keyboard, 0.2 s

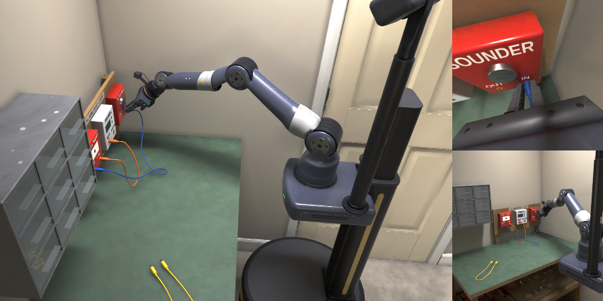R -371 865 1440, -74 66 12, 6 -11 99, 15. Base. Camera 1065, 3 60 80, 100 -4 0

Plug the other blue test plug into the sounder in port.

> z7
